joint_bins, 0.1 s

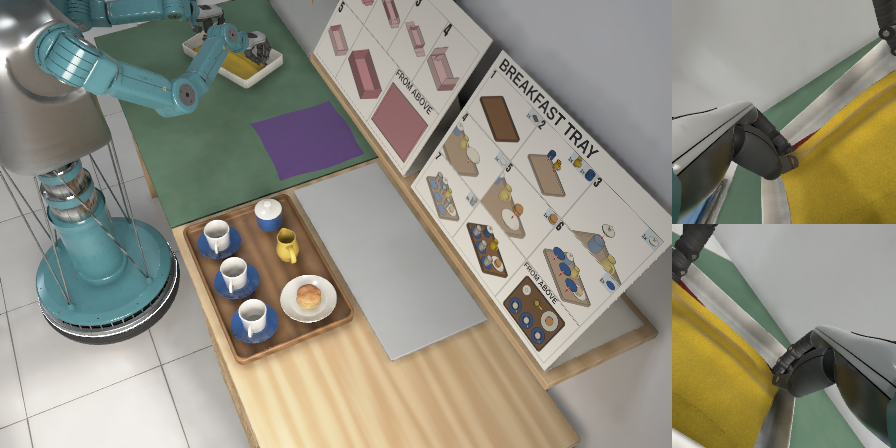R joints 46 7 -36 65 5 -51 30, 663 -111 39, 19 2 -98, 98 10 19, 0, tips 15 42 123, 22 52 125, 4 52 124. L joints 49 4 -45 62 -5 -59 52, 656 82 39, 19 2 -98, -98 -10 -19, 1, tips 14 -32 124, 18 -47 124, 4 -50 123. Torso joints 312. Base. Camera -395 -1561 1392, 44 46 -77, 72 -70 -1

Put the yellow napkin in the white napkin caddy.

129 127 128 125 128 131 128 0 128 128 128 128 128 128 128 128 128 128 128 128 126 127 131 129 0 128 128 128 128 128 128 128 128 128 128 128 128 128
